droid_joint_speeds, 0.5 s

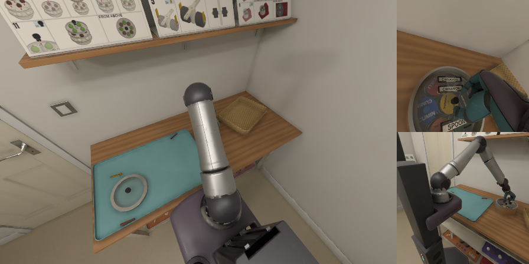R joints 13 56 -21 86 63 6 -42, 610 -293 964, 0 0 -100, 78 -63 0, 20, tips 15 23 124, 15 71 126, 7 43 74, -10 40 66, -22 39 60. Torso joints 823. Base. Camera 11 116 1705, 56 -31 -77, -48 -88 0

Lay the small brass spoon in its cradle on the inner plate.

[-0.10, -0.05, -0.15, 0.01, -0.06, 0.11, 0.12, 0.80, 0.000, 0.000, 0.000, 0.000, 0.000, 0.000, 0.000, 0.000, 0.000, 0.000, 0.000, 0.000, 0.000, 0.000, 0.000, 0.000, 0.000, 0.000, 0.000]
